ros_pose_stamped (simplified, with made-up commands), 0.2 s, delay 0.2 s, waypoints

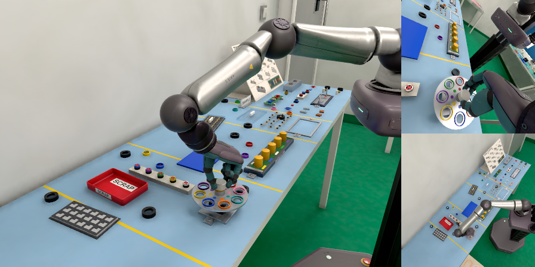R 500 295 88, 0 -1 -100, -77 -63 0, 20, tips 16 29 124, 26 65 126, 6 62 124, -10 43 56, -22 42 51. Base. Camera 420 962 517, 18 -90 -41, -98 -19 0
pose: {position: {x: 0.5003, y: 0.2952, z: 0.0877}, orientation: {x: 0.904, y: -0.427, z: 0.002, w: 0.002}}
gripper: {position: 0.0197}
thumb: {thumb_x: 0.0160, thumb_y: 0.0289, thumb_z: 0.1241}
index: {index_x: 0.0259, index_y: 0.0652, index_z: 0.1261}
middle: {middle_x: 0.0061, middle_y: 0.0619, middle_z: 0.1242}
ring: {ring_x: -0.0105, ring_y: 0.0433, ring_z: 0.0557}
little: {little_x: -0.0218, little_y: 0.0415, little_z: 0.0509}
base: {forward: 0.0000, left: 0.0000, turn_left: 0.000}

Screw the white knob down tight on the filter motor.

pose: {position: {x: 0.5032, y: 0.2938, z: 0.0878}, orientation: {x: 0.639, y: -0.770, z: 0.000, w: 0.002}}
gripper: {position: 0.0049}
thumb: {thumb_x: 0.0236, thumb_y: 0.0633, thumb_z: 0.1090}
index: {index_x: 0.0209, index_y: 0.0438, index_z: 0.1183}
middle: {middle_x: 0.0054, middle_y: 0.0504, middle_z: 0.1184}
ring: {ring_x: -0.0107, ring_y: 0.0436, ring_z: 0.0554}
little: {little_x: -0.0210, little_y: 0.0406, little_z: 0.0517}
base: {forward: -0.0001, left: -0.0001, turn_left: 0.000}
